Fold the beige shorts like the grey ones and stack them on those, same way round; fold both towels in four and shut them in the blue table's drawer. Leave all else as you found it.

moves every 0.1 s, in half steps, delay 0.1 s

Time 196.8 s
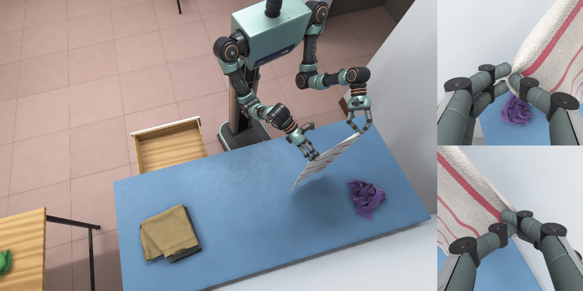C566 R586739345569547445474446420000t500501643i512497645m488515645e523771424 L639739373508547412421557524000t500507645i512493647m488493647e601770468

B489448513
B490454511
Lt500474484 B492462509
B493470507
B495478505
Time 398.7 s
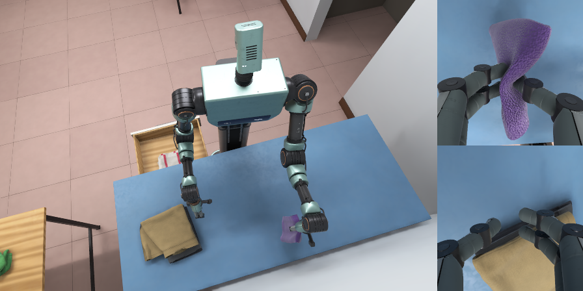C566 R462838303511597480510479403020t500481645i512518646m488518647e444783394 L584804277500600500401500488004t500510643i512490646m488489644e576767354

hold
hold
hold
hold
hold
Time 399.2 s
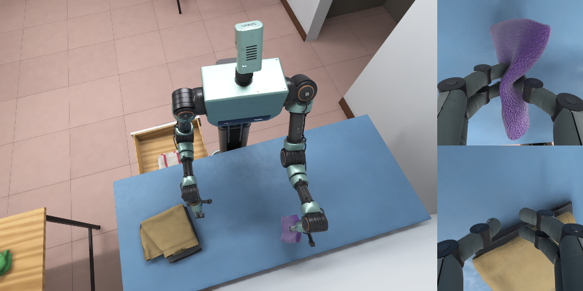C566 R462838303511597480510479403020t500481645i512518646m488518647e444783394 L584804277500600500401500488004t500510643i512490646m488489644e576767354

hold
hold
hold
hold
hold
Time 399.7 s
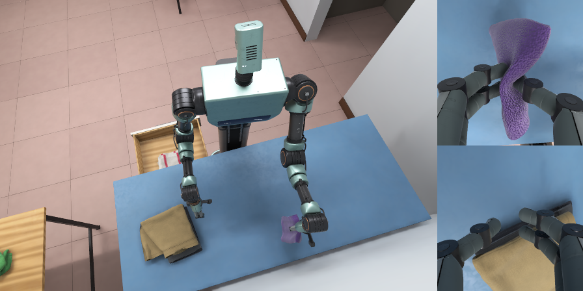C566 R462838303511597480510479403020t500481645i512518646m488518647e444783394 L584804277500600500401500488004t500510643i512490646m488489644e576767354

hold
hold
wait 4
B497499500
B489498501
B479497503
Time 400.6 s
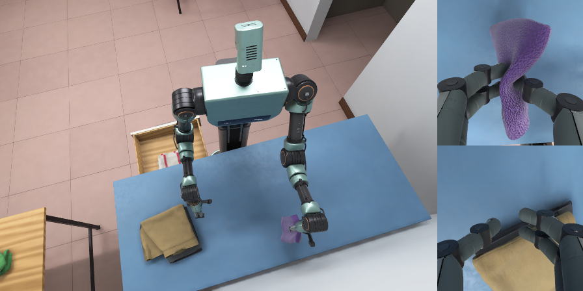C566 R462838304511597480510479403020t500481645i512518646m488518647e443783395 L584804278500600500401500488004t500510643i512490646m488489644e575767356

B469496504
B460494505
B452493506
B445492508
B439491508
